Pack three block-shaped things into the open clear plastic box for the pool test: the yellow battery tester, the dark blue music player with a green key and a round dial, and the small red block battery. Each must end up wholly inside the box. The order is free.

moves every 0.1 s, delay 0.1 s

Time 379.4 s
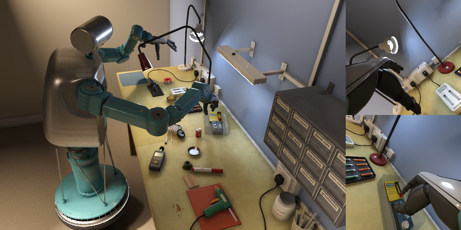C535 R549704550500600510573493568020t515522625i515570626m506543574e485666474 L493664648537592510411539476096t515512623i521394624m504394625e418679678

R489502487498480497500
R489501487498480498500
R489501487498480498500
R489501486498480498500
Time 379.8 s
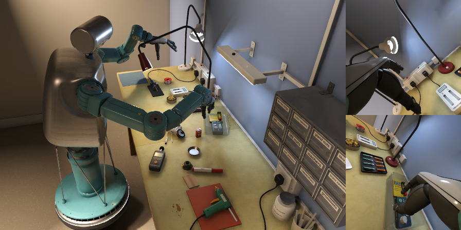C535 R545705545501600508550493586020t515522625i515571626m506543574e483667470 L493664648537592510411539476096t515512623i521394624m504394625e418679678

R489501486498480498500
R489501486498480498500
R490501486498480497500
R489501487498480497500
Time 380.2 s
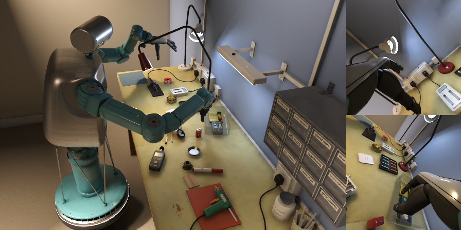C535 R540705539503600506524494597020t515522625i515571626m506543574e482668467 L493664648537592510411539476096t515512623i521394624m504394625e418679678

R489501487498480498500
R489501486498480498500
R489501486498480498500e500496498
R489501487498481497500
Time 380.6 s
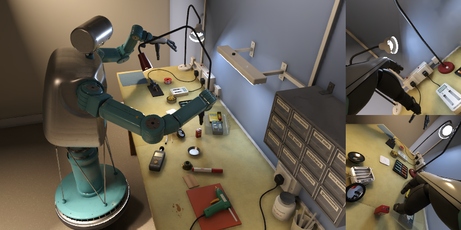C535 R536705533505600505495496600020t515522625i515571626m506543574e481668466 L493664648537592510411539476096t515512623i521394624m504394625e418679678

R490501488498482497500
R492501490498485498500
R494500492498488499500
R495500494499492500500
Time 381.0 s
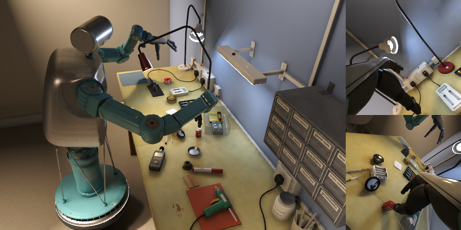C535 R532706528508600504470499595020t515522625i515571626m506543574e481667466 L493664648537592510411539476096t515512623i521394624m504394625e418679678

R496501496499495500500
R498501498500497500500
hold
R500500500
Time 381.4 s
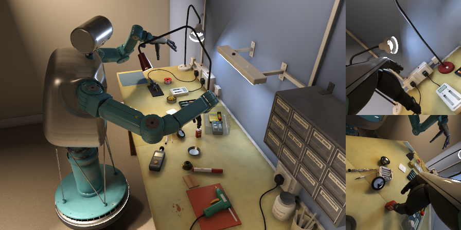C535 R531706527508600504465499593020t515522625i515571626m506543574e481667466 L493664648537592510411539476096t515512623i521394624m504394625e418679678

hold
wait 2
R507510502499499500500
R512521503
R510526503500499500500
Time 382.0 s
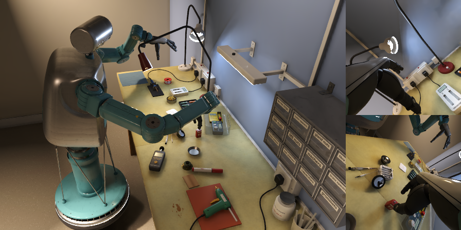C535 R533710528507600503464500593020t515522625i515571626m506543574e482669469 L493664648537592510411539476096t515512623i521394624m504394625e418679678

R505523501
R501516500
R500511500 L500500500
R500506500
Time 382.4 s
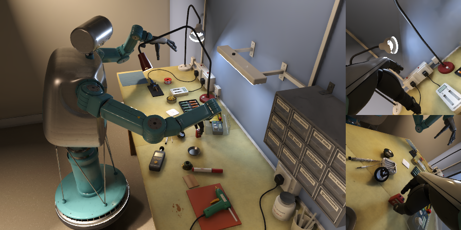C535 R535717528508600504463499593020t515522625i515571626m506543574e482672471 L493664648537592510411539476096t515512623i521394624m504394625e418679678

R500503500
hold
hold
Rt500507500i500493500
Rt500513500i501488500
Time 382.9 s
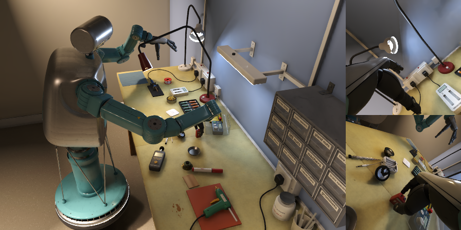C535 R535718528508600504463500593018t515523625i515570626m506543574e482672471 L493664648537592510411539476096t515512623i521394624m504394625e418679678

Rt500513500i501487500
Rt500504499i500496499
Rt501508497i501492497m500500498
Rt501513495i502487495m500500497
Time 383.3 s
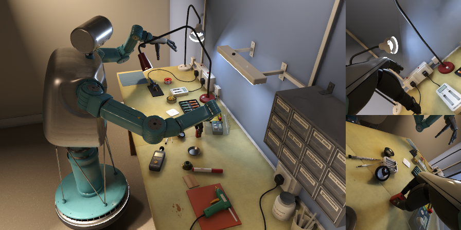C535 R535718528508600504463500593005t515532624i516561625m506543574e482672471 L493664648537592510411539476096t515512623i521394624m504394625e418679678

Rt501515495i502486495m500500497
Rm500500497
Rt501513496m500500497
Rm500500497
Rm500500497
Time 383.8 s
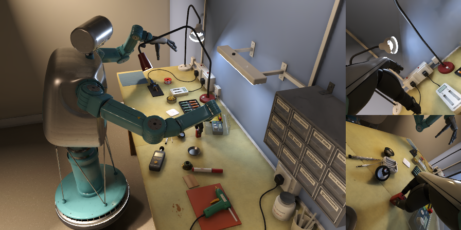C535 R535718528508600504463500593004t515533624i516560625m507544569e482672471 L493664648537592510411539476096t515512623i521394624m504394625e418679678

R500497500
R500481500m500500497
R501464501e504482498
R506457507500504500500m500500497
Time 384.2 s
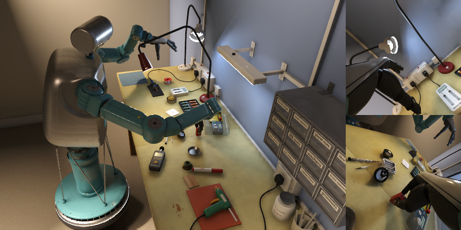C535 R535711528508600504463500593004t515533624i516560625m507544565e483669470 L493664648537592510411539476096t515512623i521394624m504394625e418679678

R511462514500509500500
R518475523500515500500
R522487527500518500500m500501499
R522494528500518500500
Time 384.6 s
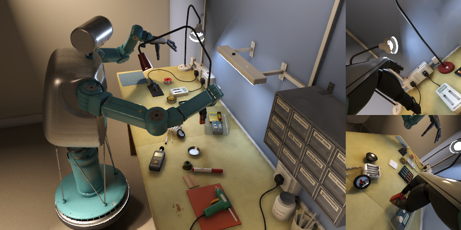C535 R541700536508600502481500598004t515533624i516560625m507544564e486663476 L493664648537592510411539476096t515512623i521394624m504394625e418679678

R521496526500517500500
R517497521500514499500
R512498515500510499500
R508498510500507499500
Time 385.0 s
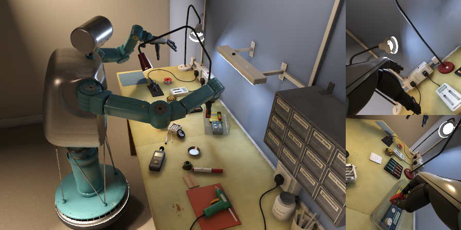C535 R549698546508600500502500600004t515533624i516560625m507545563e489662484 L493664648537592510411539476096t515512623i521394624m504394625e418679678

R505499507500504500500
R503500503500502500500
R501500501
hold
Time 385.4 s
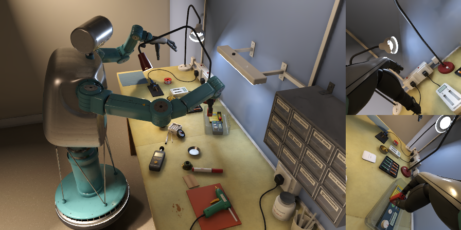C535 R550698547508600500505500600004t515533624i516560625m507545563e489661486 L493664648537592510411539476096t515512623i521394624m504394625e418679678

hold
hold
R500514500
R500528499501500500500
R500533499
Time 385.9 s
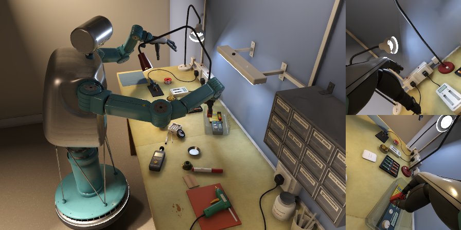C535 R550703547508600500505500600004t515533624i516560625m507545563e489664485 L493664648537592510411539476096t515512623i521394624m504394625e418679678

R500528500e498510500
R500524501
R500521500
R500517499
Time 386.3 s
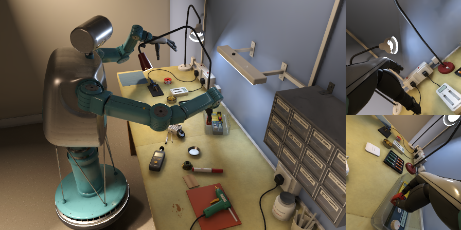C535 R550714547508600500505499600004t515533624i516560625m507545563e488668486 L493664648537592510411539476096t515512623i521394624m504394625e418678678

R500511500
R499506501
hold
hold
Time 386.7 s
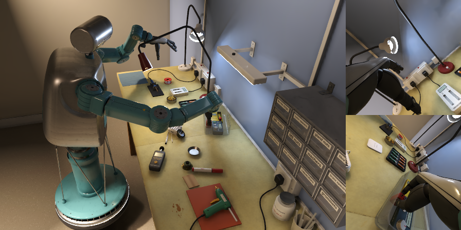C535 R550717547509600500505499600004t515533624i516560625m507545563e487670486 L493664648537592510411539476096t515512623i521394624m504394625e417678678

R500501500t501510497i502490497
Rt500503499i500497499
Rt500499500i500501500
Rt500499500i500501500
Rt500498500i500502500
Rt500498500i500502500
Rt500494500i499506500m500500502
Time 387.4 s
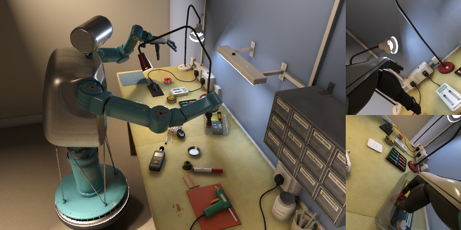C535 R550717547508600500505499600008t515531624i516563625m507545563e487670486 L493664648537592510411539476096t515512623i521394624m504394625e417679678

Ri500506500m500500504
Rm500499504
Ri500502500m500499507
R500497500m499499507
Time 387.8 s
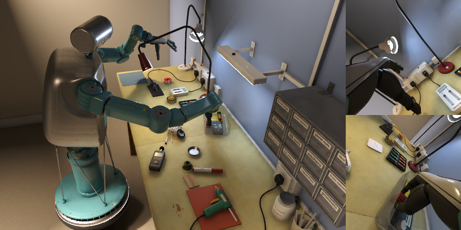C535 R550718547508600500505499600016t515525624i515569625m507544568e487670486 L493664648537592510411539476096t515512623i521394624m504394625e417678678

R500482500
R499466499t501497500i500503500
R493458497t501491500i500508500m500500502
R484460494t500486500i500513500
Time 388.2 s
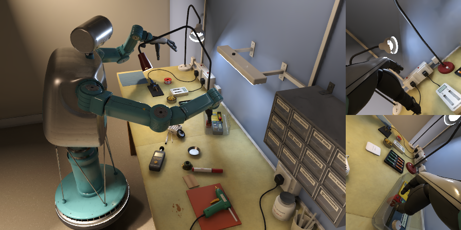C535 R549706547509600500505499600021t515522624i515572625m506543574e488666483 L493664648537592510411539476096t515512623i521394624m504394625e418678678

R471469489t500486500i500513500e492490466
R459479485500500501500e487494457
R452486483
R451489484
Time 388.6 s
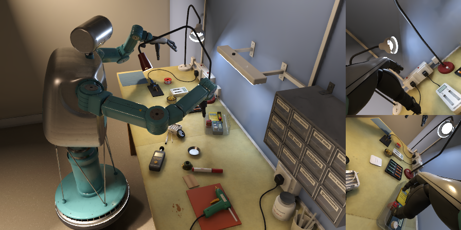C535 R536696542509600500505499600040t515509624i515585625m506543574e483663467 L493664648537592510411539476096t515512623i521394624m504394625e418679678

R454490485500500501500
R460490486
R470493489
R480496493
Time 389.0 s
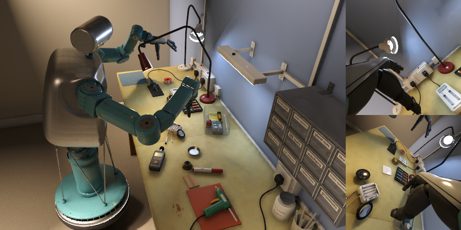C535 R519692536509600500506499600041t515508624i515585625m506543574e475662455 L493664648537592510411539476096t515512623i521394624m504394625e418679678

R490498497
R496499499
hold
hold
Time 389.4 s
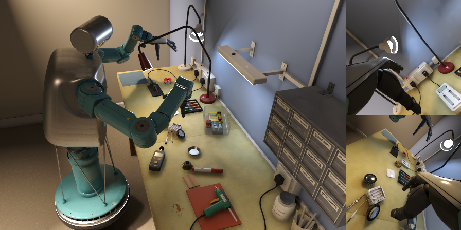C535 R514691535508600500505499600041t515508624i515585625m506543574e474662453 L493664648537592510411539476096t515512623i521394624m504394625e418679678

R500500500
hold
hold
hold
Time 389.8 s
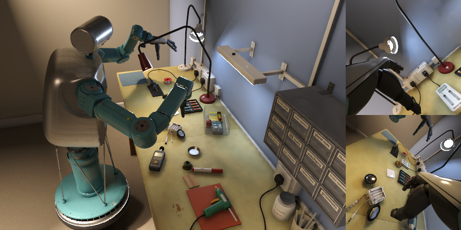C535 R514691535508600500505499600041t515508624i515585625m506543574e474662453 L493664648537592510411539476096t515512623i521394624m504394625e418679678

hold
hold
hold
hold
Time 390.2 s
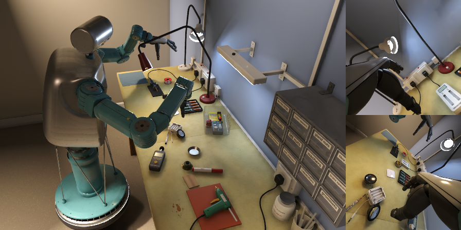C535 R514691535508600500505499600041t515508624i515585625m506543574e474662453 L493664648537592510411539476096t515512623i521394624m504394625e418679678

done
